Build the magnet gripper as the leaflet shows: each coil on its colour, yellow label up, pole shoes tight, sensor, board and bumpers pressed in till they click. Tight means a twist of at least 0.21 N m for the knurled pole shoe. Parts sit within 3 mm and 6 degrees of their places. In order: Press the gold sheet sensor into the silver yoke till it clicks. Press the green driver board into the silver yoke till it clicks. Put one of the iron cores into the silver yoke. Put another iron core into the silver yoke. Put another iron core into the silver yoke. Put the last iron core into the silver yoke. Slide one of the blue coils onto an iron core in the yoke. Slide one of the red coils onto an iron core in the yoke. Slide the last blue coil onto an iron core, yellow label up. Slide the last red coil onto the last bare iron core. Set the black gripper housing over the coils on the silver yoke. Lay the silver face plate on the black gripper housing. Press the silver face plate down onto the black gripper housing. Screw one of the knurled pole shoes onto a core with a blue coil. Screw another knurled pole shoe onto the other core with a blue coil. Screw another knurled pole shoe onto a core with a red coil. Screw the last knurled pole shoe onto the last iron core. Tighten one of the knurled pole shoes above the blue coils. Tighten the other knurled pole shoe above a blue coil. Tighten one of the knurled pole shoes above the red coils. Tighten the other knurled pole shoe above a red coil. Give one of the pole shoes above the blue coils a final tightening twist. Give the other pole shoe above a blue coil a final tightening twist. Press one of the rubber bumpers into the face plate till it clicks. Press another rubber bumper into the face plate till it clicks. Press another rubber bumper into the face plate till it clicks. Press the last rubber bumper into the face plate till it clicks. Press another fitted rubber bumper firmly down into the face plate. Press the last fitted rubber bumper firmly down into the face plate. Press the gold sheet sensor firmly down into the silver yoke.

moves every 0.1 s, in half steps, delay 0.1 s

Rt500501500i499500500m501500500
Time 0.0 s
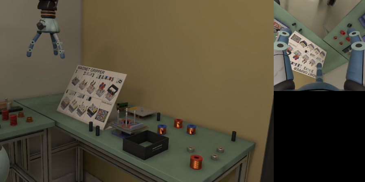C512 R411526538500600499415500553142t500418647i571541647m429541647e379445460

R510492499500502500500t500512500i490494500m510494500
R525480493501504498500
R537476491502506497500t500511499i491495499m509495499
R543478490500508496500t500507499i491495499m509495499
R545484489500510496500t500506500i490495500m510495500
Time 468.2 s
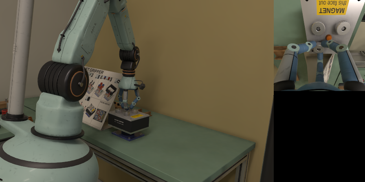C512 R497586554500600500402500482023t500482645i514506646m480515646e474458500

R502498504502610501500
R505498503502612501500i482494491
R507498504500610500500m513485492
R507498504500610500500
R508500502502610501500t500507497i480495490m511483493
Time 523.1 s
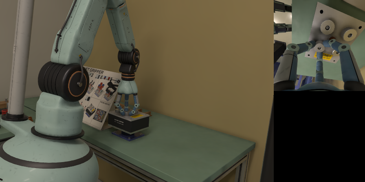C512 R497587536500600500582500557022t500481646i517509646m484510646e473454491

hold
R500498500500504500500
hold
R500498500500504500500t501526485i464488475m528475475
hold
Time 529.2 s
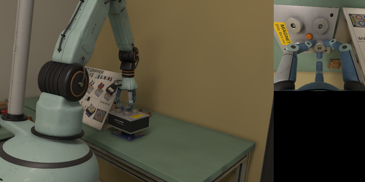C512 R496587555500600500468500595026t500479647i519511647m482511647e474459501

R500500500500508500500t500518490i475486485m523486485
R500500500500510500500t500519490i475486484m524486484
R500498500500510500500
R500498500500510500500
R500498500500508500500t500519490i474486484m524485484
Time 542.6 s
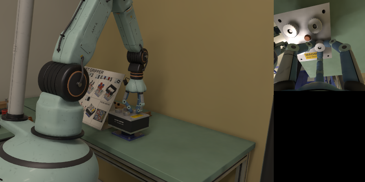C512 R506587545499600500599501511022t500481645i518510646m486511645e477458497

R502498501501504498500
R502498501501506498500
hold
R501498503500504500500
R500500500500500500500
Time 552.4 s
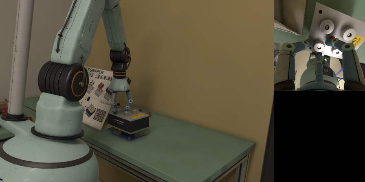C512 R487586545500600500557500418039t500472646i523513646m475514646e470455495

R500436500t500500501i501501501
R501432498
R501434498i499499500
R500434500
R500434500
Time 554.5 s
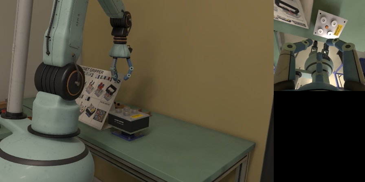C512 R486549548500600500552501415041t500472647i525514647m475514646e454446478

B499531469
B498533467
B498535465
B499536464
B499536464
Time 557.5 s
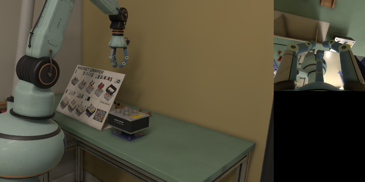C512 R480541600500600499553499415026t500478646i518510646m482510646e439453531

R499502603503458499500
R499500603501456498500
R499500603501454498500
R499506603502454501500
R500512601502454501500
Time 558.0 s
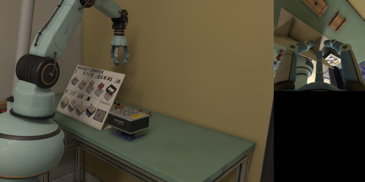C512 R480541628500600499583500445028t500478647i519511646m481511646e445467553

R499528596503456499500
R499548587501456498500
R501570567501456498500
R501588547503456499500
R501596526503460499500
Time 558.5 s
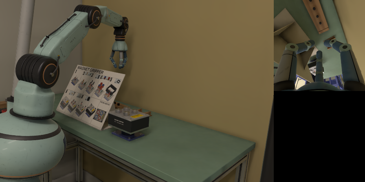C512 R479554651500600499599500484028t500478647i519511646m481511646e447488572

R501602510500462500500
R501604503500464500500
R500604500501466498500
R500600500503472499500
R500592500502476501500
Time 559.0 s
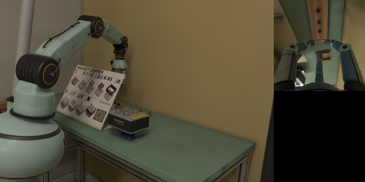C512 R479583653500600499598500519028t500478647i519511646m481511646e449496576

R502578501500482500500
R500560500501490498500
R500532500
R500510500500498500500
hold
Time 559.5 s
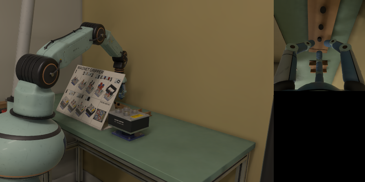C512 R479598653500600500595500530028t500478647i519511646m481511646e451502579

hold
R500510500
R500522500
R500536500
R500542500
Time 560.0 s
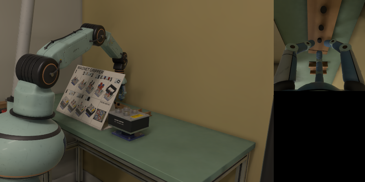C512 R479601653500600500595500530028t500478647i519511646m481511646e451504579

R500536500
R500522500503500499500
R500512500
R500504500500500500500
hold
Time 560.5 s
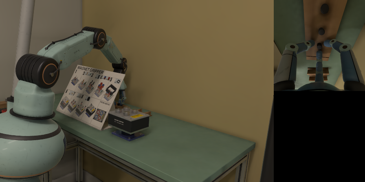C512 R479609653500600501595500530028t500478647i519511646m481511646e451507580

hold
Rt500505500i496497500m504498500
hold
Rt500505500
Rt500505500i496498500m504498500
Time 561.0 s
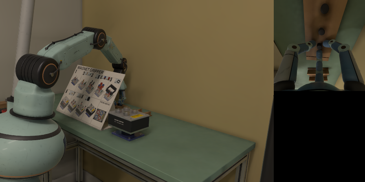C512 R479609653500600500595500530020t500482647i516509647m484509646e451508580

Rt500505500i496498500m504498500
Rt500505500i496498500m504498500
Rt500505500i495497500m504498500
Rt500503500i495497500m504498500
Rt500505497i493496496m507496496
Rt500511493i486492490m514492491
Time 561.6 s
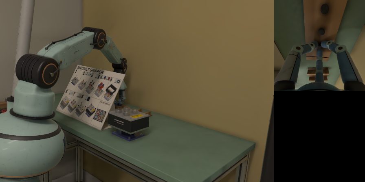C512 R479609653500600500595500530011t500488647i512507648m487508647e451508580

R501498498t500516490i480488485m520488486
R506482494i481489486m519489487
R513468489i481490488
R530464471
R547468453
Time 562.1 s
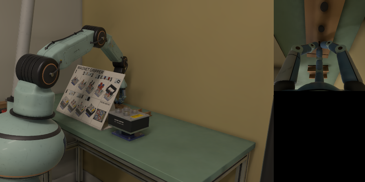C512 R481604651500600500595500531008t500489646i511506646m489507646e453503578

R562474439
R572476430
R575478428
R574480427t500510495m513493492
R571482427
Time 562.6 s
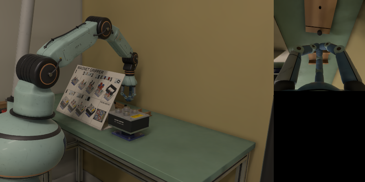C512 R500597634500600501595500530000t500494643i506504643m494504643e462492566

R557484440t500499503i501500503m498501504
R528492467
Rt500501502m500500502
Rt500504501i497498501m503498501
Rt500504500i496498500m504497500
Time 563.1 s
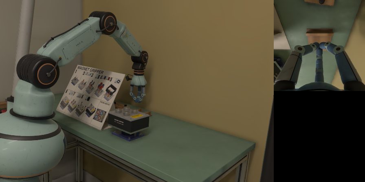C512 R509595624500600501595500530001t500492647i507505647m492505647e465490562

Rt500503499i497498499m502498499
R496496502t500503497i496497497m503498497
R484484516t500498498i501500498m499501498
R469472531t500489499i509505499m492505499
R452470549t500485500i513507500m488507500
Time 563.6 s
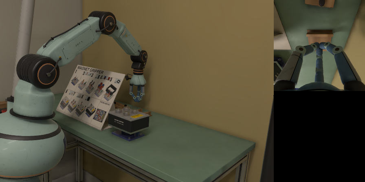C512 R506593626500600500595500530001t500492647i507504647m492505646e463489563

R440474562
R434480568i507504500
R431482569
R431486569
R437492563
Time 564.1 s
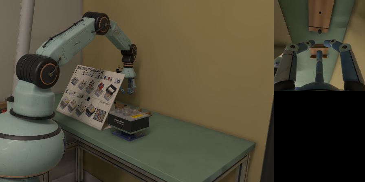C512 R489586643500600500595500530028t500478647i519511646m481511647e453492571

R448504551
R463510537
R483508518
hold
hold
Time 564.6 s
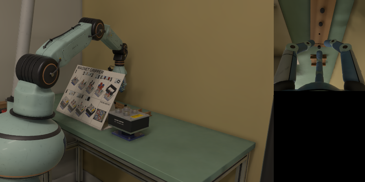C512 R479587653500600500595500530029t500478647i519511646m481511647e450497576

R516502484
R533508470
R544526458
R547546458
R538552466
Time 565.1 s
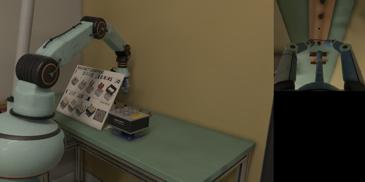C512 R487591646500600500595500530029t500478647i519511646m481511647e454495573

R524548477
R511528488
hold
R500500500
hold
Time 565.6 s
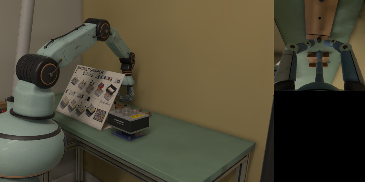C512 R491599642500600500595500530029t500478647i519511646m481511647e457497573

R500502500
R500506500
R500510500
R500510500
R500510500
R500512500
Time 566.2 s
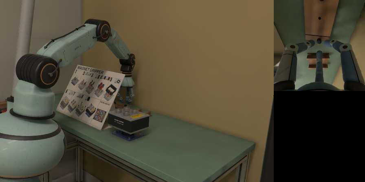C512 R491601642500600500595500530029t500478647i519511646m481511647e457498573

R500512500
R500510500
R500510500
R500512500
R500512500
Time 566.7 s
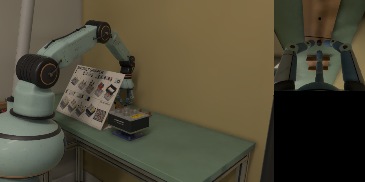C512 R491605642500600500595500530029t500478647i519511646m481511647e458500574

R500512500
R500512500
R500510500
R500508500
R500506500
